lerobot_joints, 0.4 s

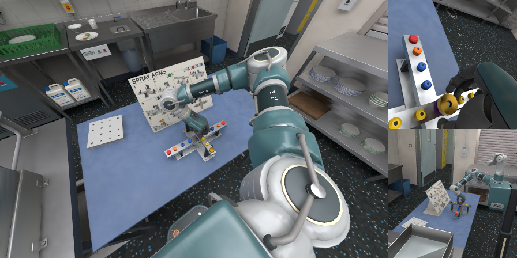R joints 93 52 -115 108 -87 105 13, 400 -270 126, 0 -1 -100, -73 -69 1, 41, tips 15 19 124, 24 74 125, 6 75 125, -10 40 66, -21 39 59. Torso joints 799. Base. Head -35 54. Camera 113 -46 650, 48 -33 -82, -57 -82 0
{"j1.pos": 93.1, "j2.pos": 51.6, "j3.pos": -114.8, "j4.pos": 108.0, "j5.pos": -87.1, "j6.pos": 104.8, "j7.pos": 13.4, "grip.pos": 43, "thumb_x.pos": 15.1, "thumb_y.pos": 18.5, "thumb_z.pos": 124.3, "index_x.pos": 24.0, "index_y.pos": 74.2, "index_z.pos": 125.2, "middle_x.pos": 6.3, "middle_y.pos": 74.7, "middle_z.pos": 125.1, "ring_x.pos": -10.0, "ring_y.pos": 40.0, "ring_z.pos": 65.7, "little_x.pos": -21.0, "little_y.pos": 39.2, "little_z.pos": 59.3, "t1.pos": 798.7, "forward.pos": 0.0, "left.pos": 0.0, "turn_left.pos": 0.0, "pan.pos": -34.8, "tilt.pos": 54.4}

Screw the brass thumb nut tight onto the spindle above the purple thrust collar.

{"j1.pos": 100.4, "j2.pos": 54.9, "j3.pos": -124.0, "j4.pos": 126.1, "j5.pos": -113.4, "j6.pos": 101.2, "j7.pos": -18.9, "grip.pos": 43, "thumb_x.pos": 15.7, "thumb_y.pos": 18.3, "thumb_z.pos": 124.3, "index_x.pos": 24.1, "index_y.pos": 74.3, "index_z.pos": 125.1, "middle_x.pos": 5.9, "middle_y.pos": 74.4, "middle_z.pos": 125.1, "ring_x.pos": -10.0, "ring_y.pos": 40.2, "ring_z.pos": 65.4, "little_x.pos": -21.4, "little_y.pos": 39.1, "little_z.pos": 58.7, "t1.pos": 788.5, "forward.pos": 0.1, "left.pos": 0.1, "turn_left.pos": 0.0, "pan.pos": -34.7, "tilt.pos": 54.4}
